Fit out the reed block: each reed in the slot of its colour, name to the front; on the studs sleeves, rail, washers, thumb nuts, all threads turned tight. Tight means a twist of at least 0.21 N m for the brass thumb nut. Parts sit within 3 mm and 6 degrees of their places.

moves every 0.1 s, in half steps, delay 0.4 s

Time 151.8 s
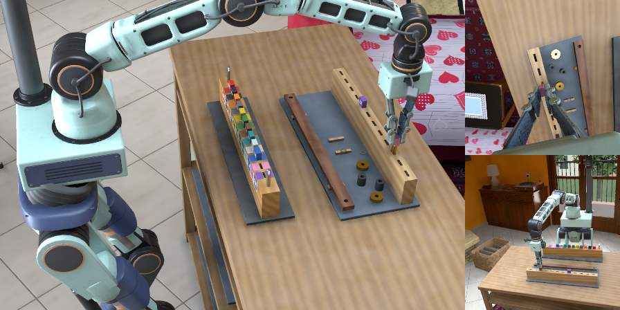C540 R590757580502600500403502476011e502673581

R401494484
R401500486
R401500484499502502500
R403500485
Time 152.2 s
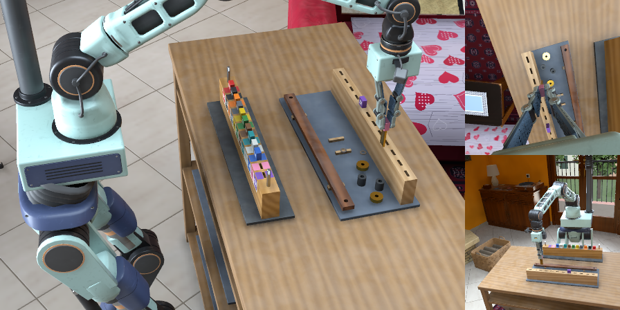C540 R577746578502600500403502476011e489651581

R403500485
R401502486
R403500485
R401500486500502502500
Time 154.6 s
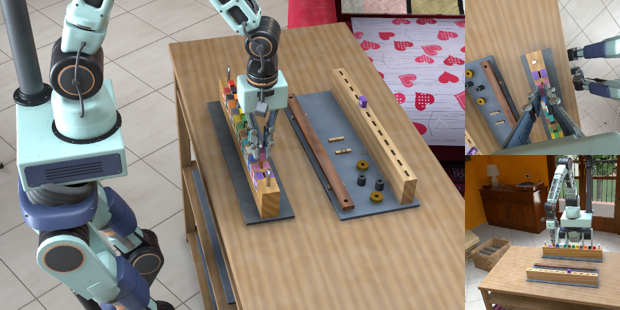C540 R514761568501600500402501479011e456625576

R500502500500500500519
hold
hold
hold
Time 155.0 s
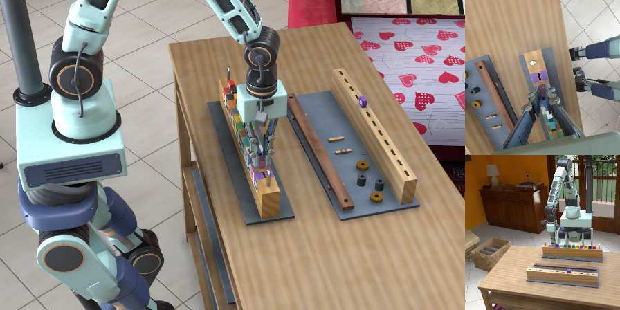C540 R514764568502600500402501479011e458626576

hold
hold
R500490500
R500474500
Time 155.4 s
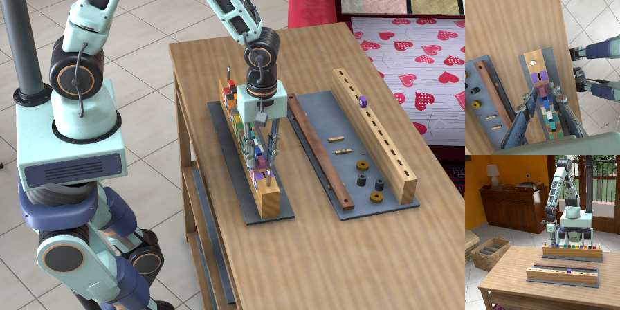C540 R514765568501600500402501479030e458626576

R506452507
R519432516
R538436534e482494517
R559462555
R575488568
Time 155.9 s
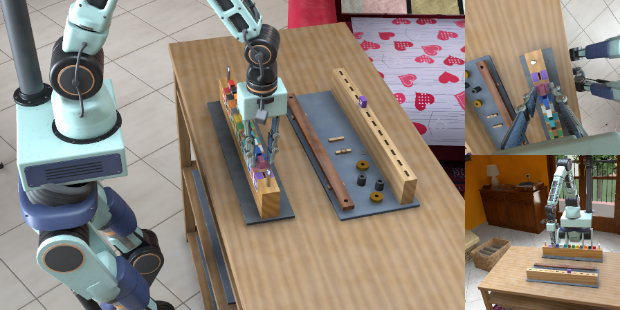C540 R514762568502600500402502479030e456625576

R580498570
R577500569
R576502569
R580502570501498498500
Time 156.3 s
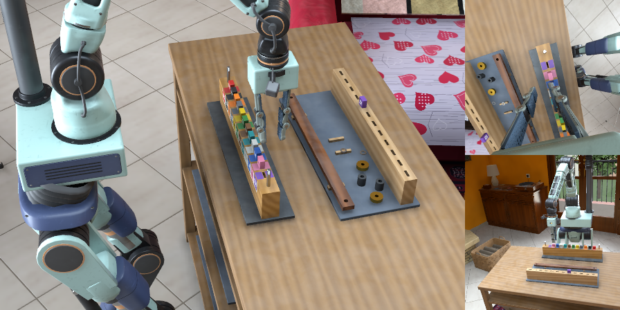C540 R524749577502600500402502479030e456626581

R578500571
R578500571500498500500
R577500569
R580500570
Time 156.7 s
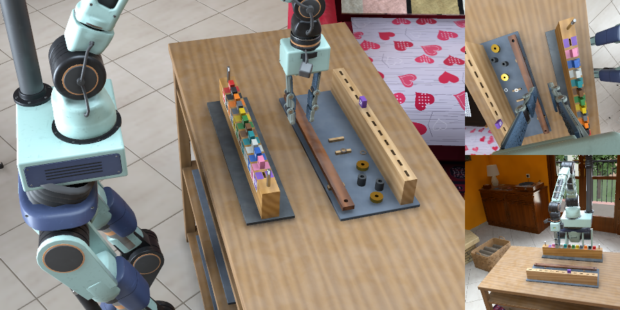C540 R541749592501600500402501479030e468633587

R577500569
R577506569e551574537
R577514567501498498500
R564534556
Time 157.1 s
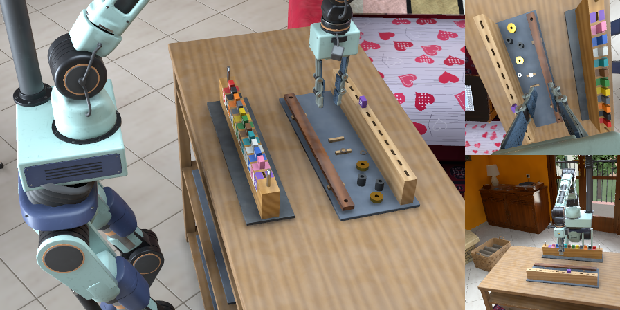C540 R558749608500600499403500477030e481645595

R542562537
R521572519
R508558508
R502532501
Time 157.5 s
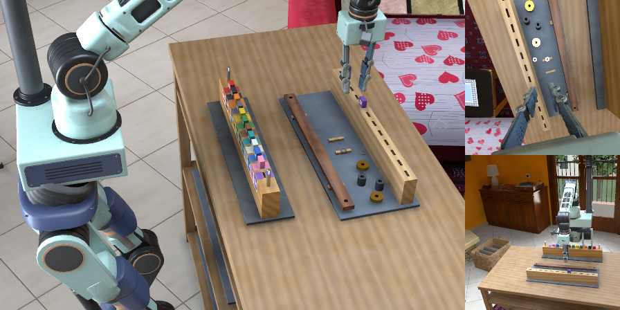C540 R574751623500600499403500477030e493665602

hold
R501502498
hold
hold
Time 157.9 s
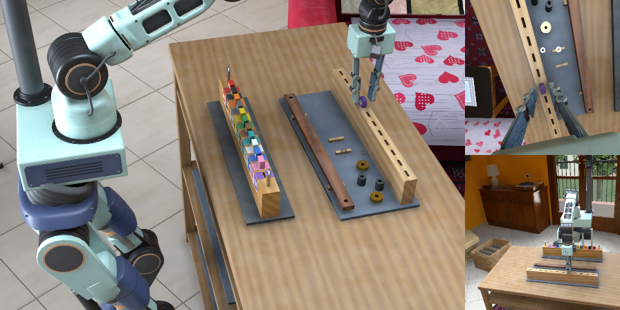C540 R579764627501600500403501477030e496673603

R500500500500500500478
hold
hold
hold
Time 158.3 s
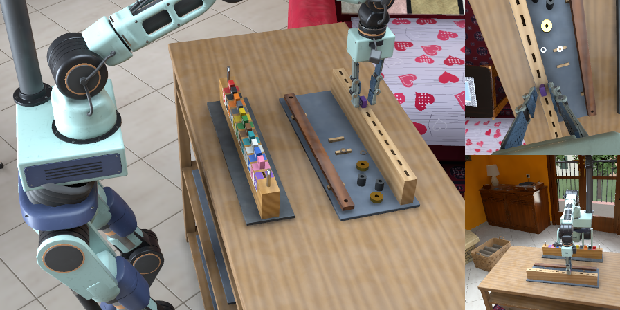C540 R579765627501600500403501476030e496673603

hold
hold
R500486500500500500496
R500460500
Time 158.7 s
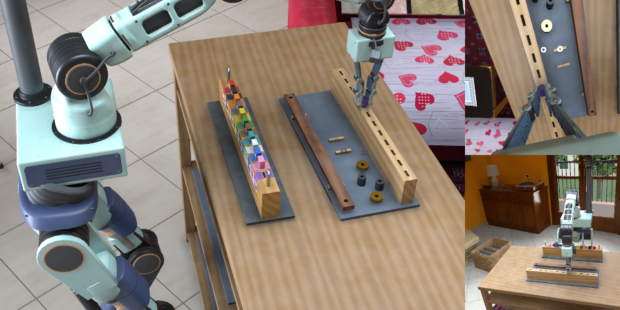C540 R579765627501600500403501476012e496673603

R500436500
R498426500
R489426488
R469432469
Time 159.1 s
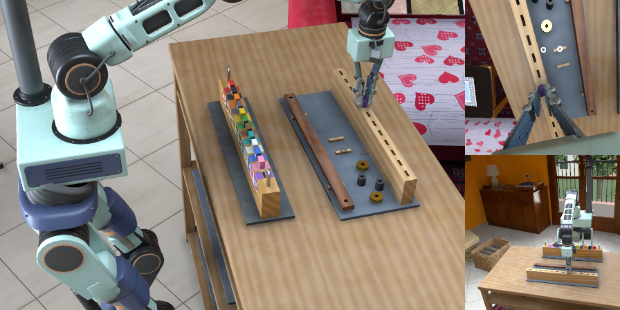C540 R579763627501600500403501476011e496671603

R450450449
R435476432
R427494424498502500500e439418472
R424498420e441430472
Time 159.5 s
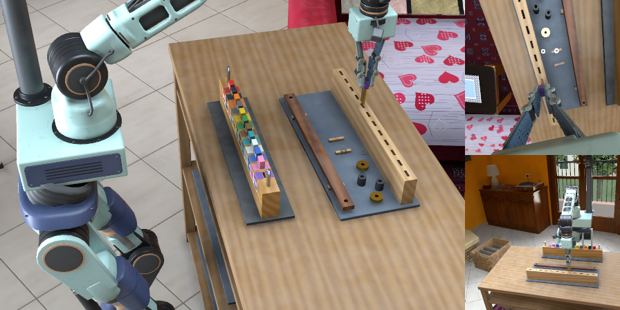C540 R577748625502600500403501476011e491661600

R425500424e446442468
R424500422e448448466
R425500424e448454468
R424500420500502502500e448458466
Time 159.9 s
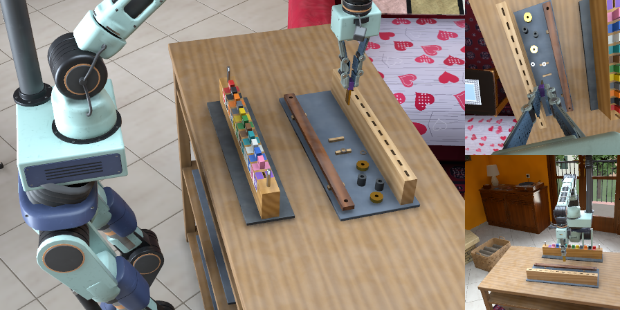C540 R563743610502600500403502477011e478642593

R424500422
R424500422
R424500422
R427500424
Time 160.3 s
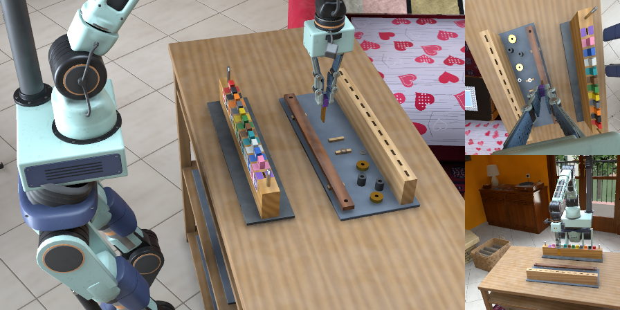C540 R548743595502600500403502477011e469634587

R427506426499502502500
R427514426
R443526440
R471538468
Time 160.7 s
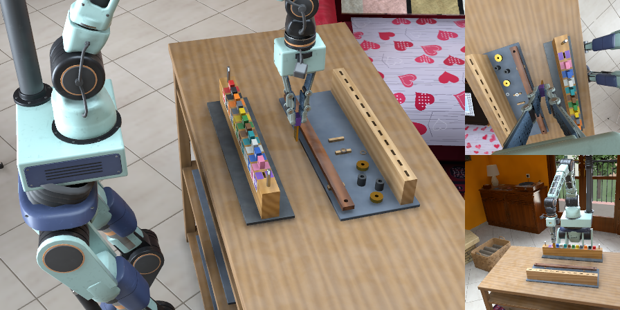C540 R530743575502600501402502478011e454624578

R488536486
hold
R498502500
hold
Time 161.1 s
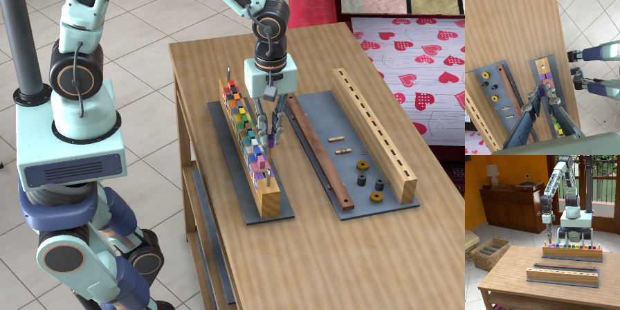C540 R517746562502600501402502479011e448622574

hold
R502504500
R502510500
R502514500
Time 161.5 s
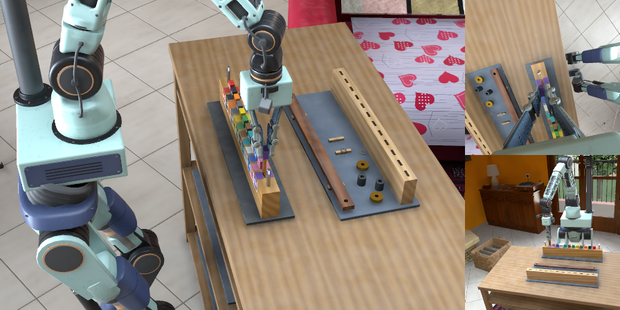C540 R515751560501600500402501479011e450623574

R500518500
R498532500
R498544500
R500546500
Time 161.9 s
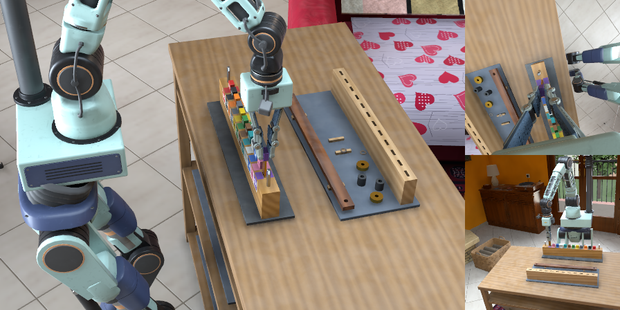C540 R516753560501600500402501479011e452624574

R500542500
R500524500
R500508500
hold
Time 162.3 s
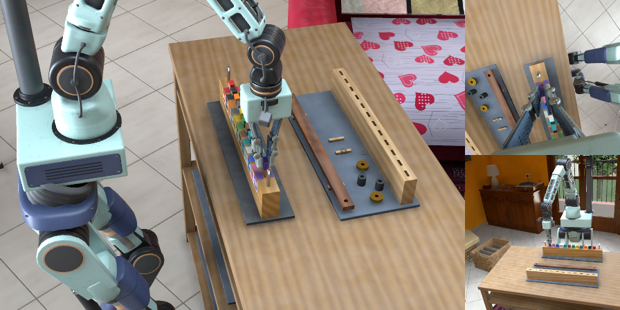C540 R515760560501600500402501479011e456625574

hold
R500504500500500500523
hold
hold
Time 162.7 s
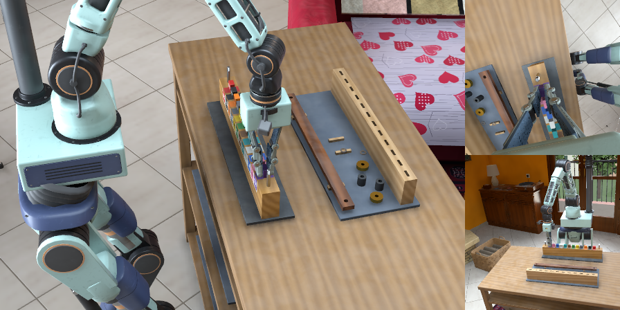C540 R515764560501600500402501479011e460627574

hold
hold
hold
R500490500
R500474500
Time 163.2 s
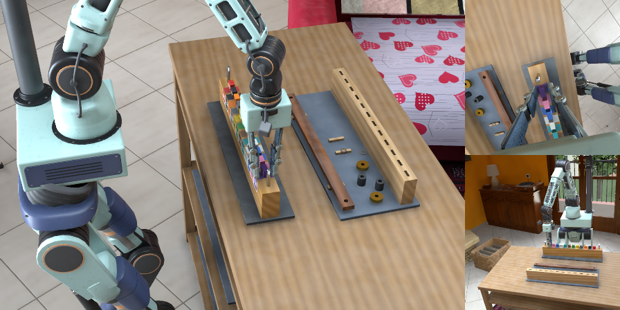C540 R515765560501600500402501479034e460627574

R509448502
R522424505500498500500
R546428511500492500500
R577456518500488500500e531514515
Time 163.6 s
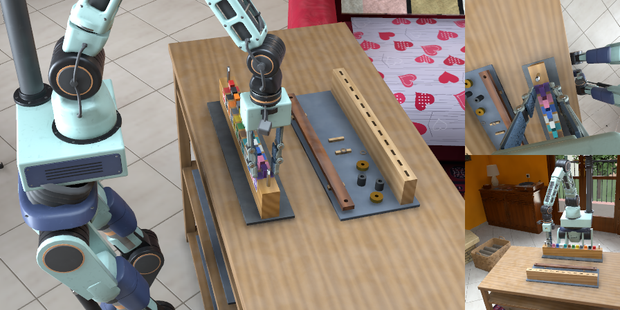C540 R515762560501600500402501479034e458626574

R601484522499486502500e564530517
R610498526499484502500e577540511
R607500524500484500500e574546508
R607500524501484498500e572550508
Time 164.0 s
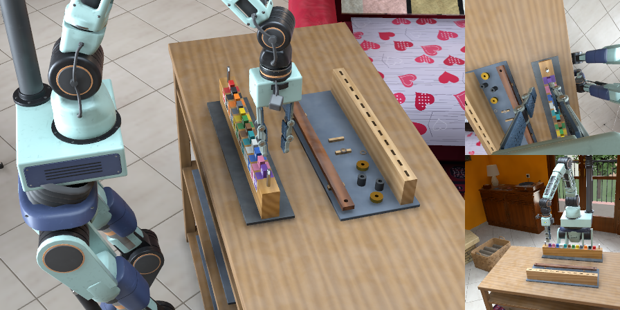C540 R525748563502600500403502474034e456625575

R608504526501484498500
R608506526500484498500
R592528520500488498500
R570564515501492498500
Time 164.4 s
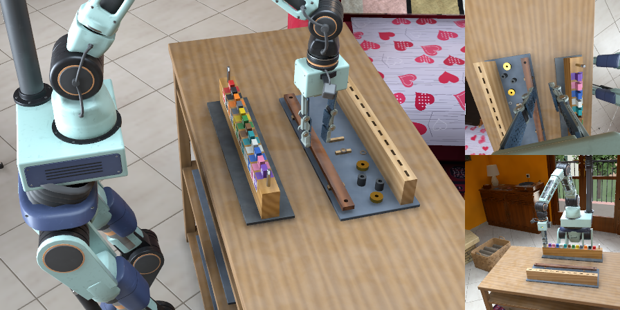C540 R549747568500600500407500463034e473635578

R546594511501494498500
R526606506499496496500
R511596501499498496500
R504574501
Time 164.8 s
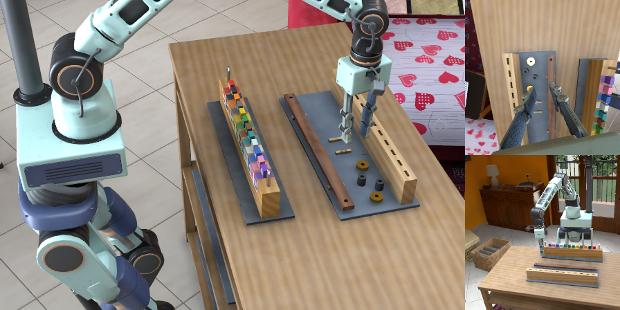C540 R569754573500600499411500454034e488650579

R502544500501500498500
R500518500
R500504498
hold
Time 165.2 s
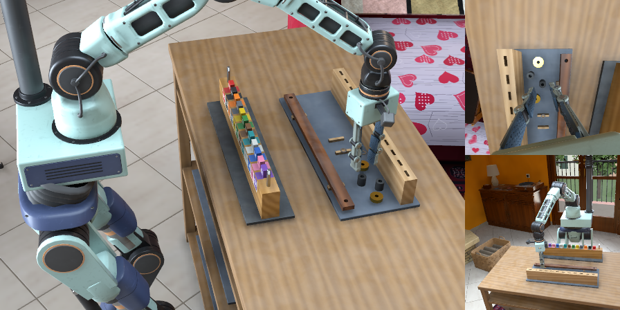C540 R573774574500600499412500452034e496661579

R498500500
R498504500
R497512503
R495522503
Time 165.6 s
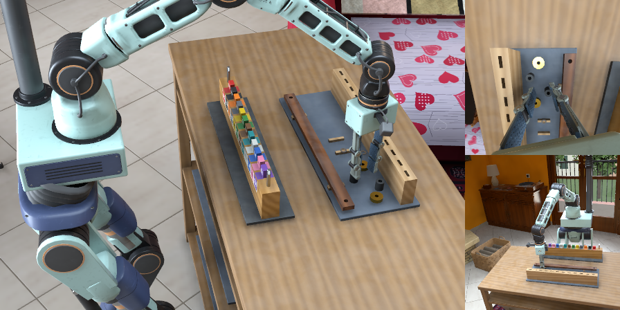C540 R573776574501600500412501452034e496662578

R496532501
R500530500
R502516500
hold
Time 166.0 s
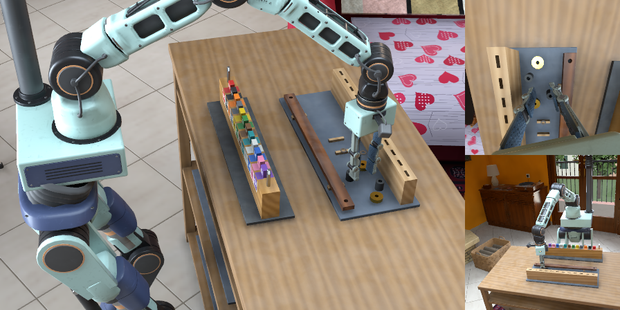C540 R572779574501600500412501452034e497663579

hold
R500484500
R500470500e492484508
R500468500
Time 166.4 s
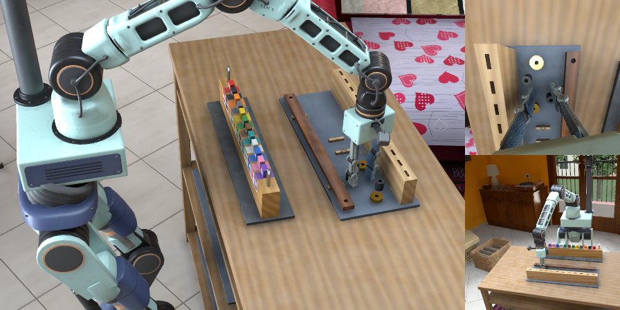C540 R572783574501600500412501452034e498665578

R500476500500506500500
R500488500500536500500
R500494500500568500500
R500500500500582500500
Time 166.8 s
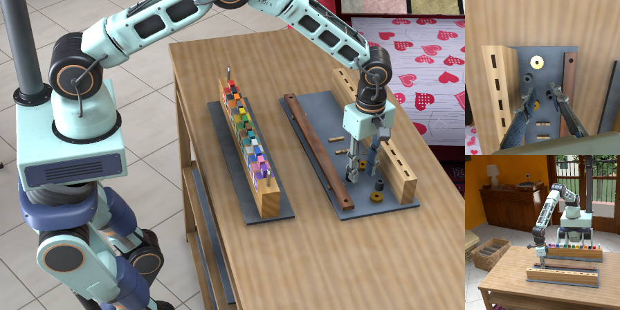C540 R572778574502600500412501452034e497662579

R500500500500588500500
R500500500500586502500
R500500500500586502500
R500502500500586500500e499510529
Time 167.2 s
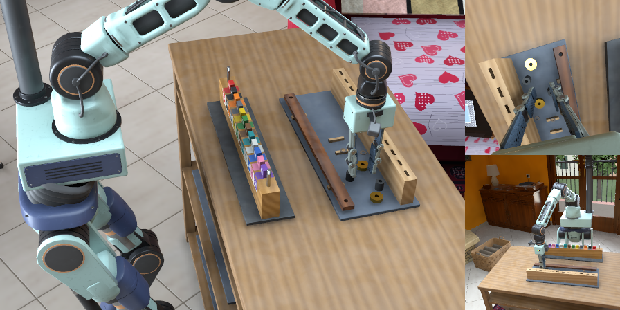C540 R572776574502600500400502494034e496662583

R499500502500580500500
R493494506500556500500
R487490507500534500500
R481492513500528500500
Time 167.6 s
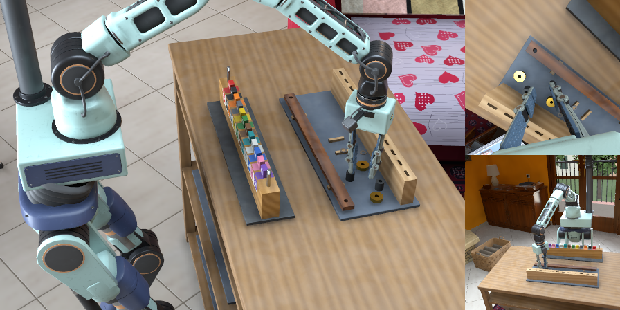C540 R572776574501600500417501556034e496663588

R477498516500528500500
R481506513500524500500
R485508508500516500500
R493508504500508500500
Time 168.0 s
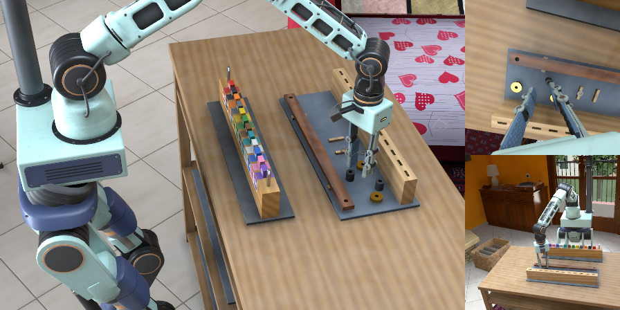C540 R569775576502600500441501580034e494662592

hold
hold
R500500500
R500502500
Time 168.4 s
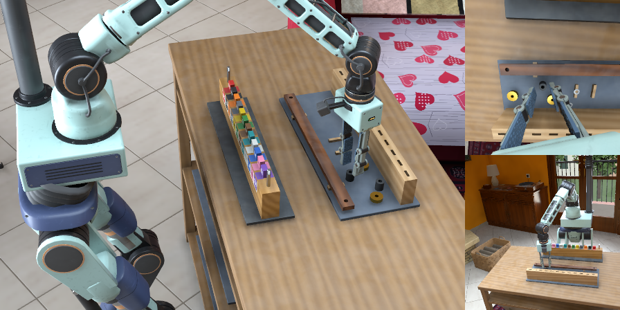C540 R566776578502600500452501588034e492660594

R500514500
R500526500
R500530500
R502524500500500500500
R500514500
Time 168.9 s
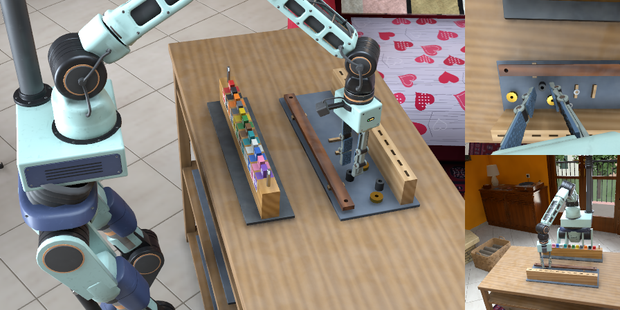C540 R566778578502600500452501588034e493661594

R500504500
hold
R500500500
R500500500500500500466
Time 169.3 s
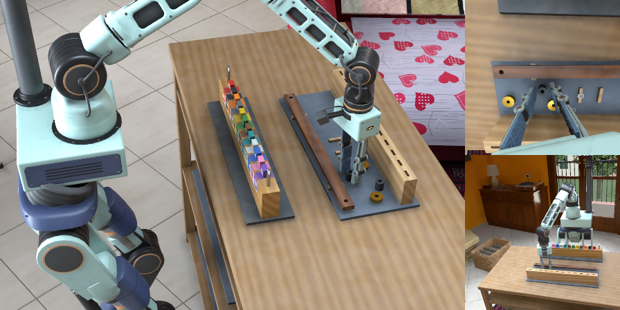C540 R566783578501600500452501588034e495664594

hold
hold
hold
hold
hold
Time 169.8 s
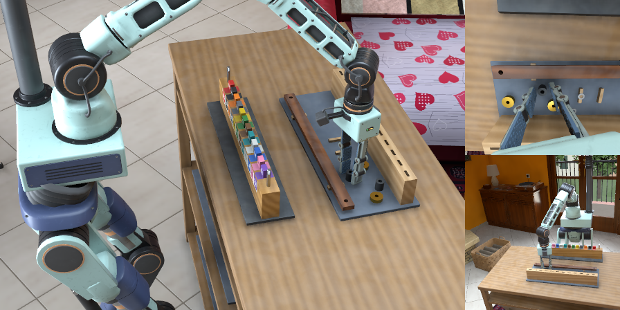C540 R566783578502600500452501588028e495664594

hold
R500492500
R500480500
R498452500
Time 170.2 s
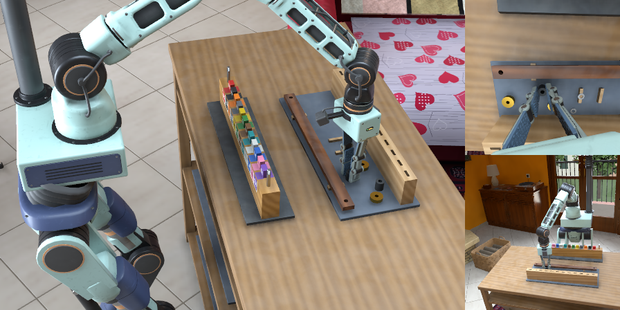C540 R566783578502600500452501588018e495664594

R497424503e475464508
R492404510500498502500
R486404516499494502500
R475406525500490500500
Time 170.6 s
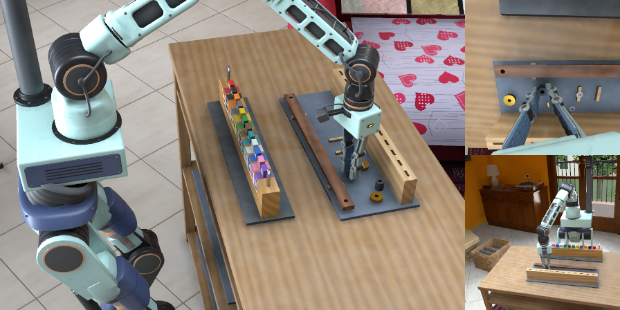C540 R566778578502600500452501588018e493661594

R462414537500486500500
R449438552499482502500
R441460567499478502500
R434482573500474502500
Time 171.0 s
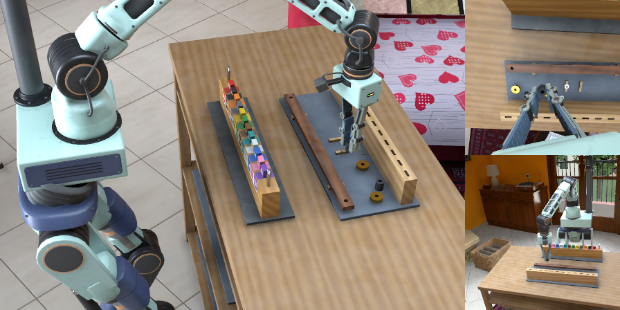C540 R564759581502600499449501586018e487653595

R431494576500472502500
R429500576500474502500e448472522
R429502576500474502500
R429500576500472502500
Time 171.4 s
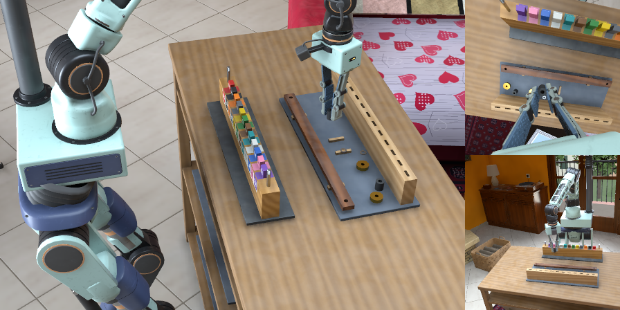C540 R550747595502600500435502576018e470638599

R429500576500472502500
R429500576500474500500
R430500574500474500500
R431500576500472502500
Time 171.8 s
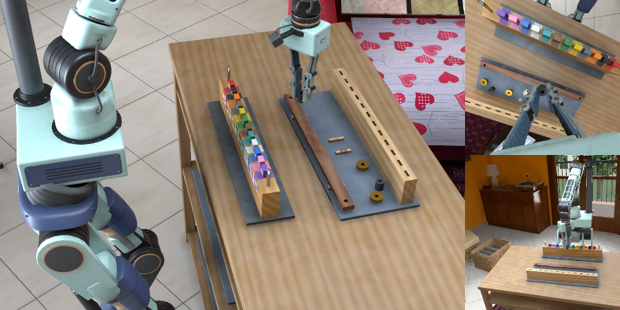C540 R537747609502600500422501563018e462633602

R429500576500472502500
R429500576500474502500
R429500576500474502500
R431504576500474500500
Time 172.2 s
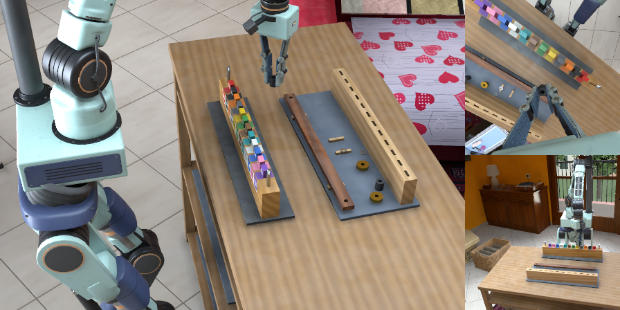C540 R519747628502600500410501543018e450628603

R435508570500474500500
R451514552500480502500e485504520
R469520533500488502500
R486514516
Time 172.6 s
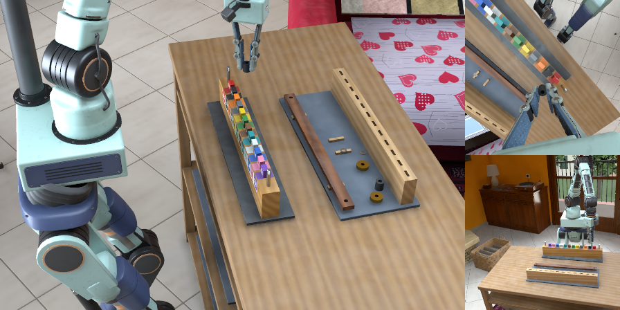C540 R503748645502600500403501524018e443627605

hold
R498500500
hold
R500500500
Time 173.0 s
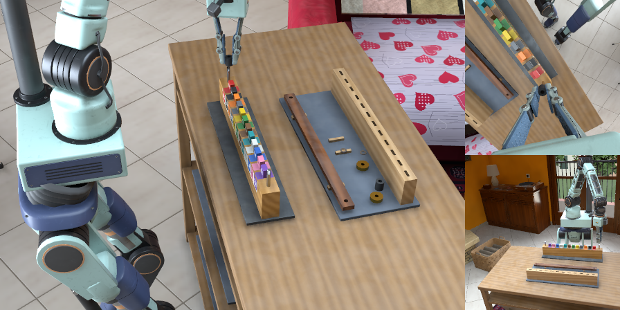C540 R495751653501600500401501514018e441628609

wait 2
R500504500
R500510500
R500516500
R500514500
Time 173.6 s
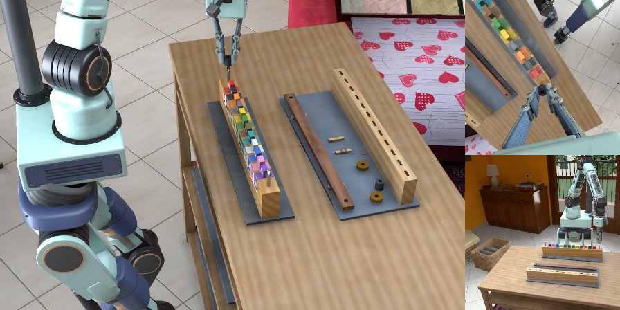C540 R495751653501600500401501514018e441628609

hold
hold
hold
R500522500
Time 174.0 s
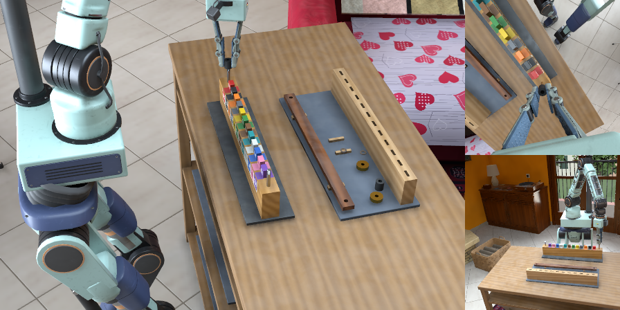C540 R495753653501600500401501514018e442628610

R500544500
R500550500502500500500
R500542500
R500526498
hold
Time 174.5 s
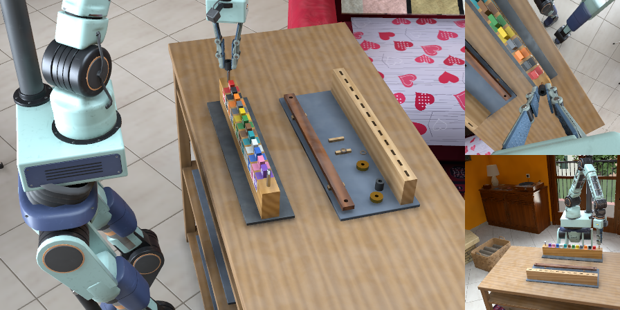C540 R495757653501600500401501514018e444630612

hold
R500502500500500500512
hold
hold
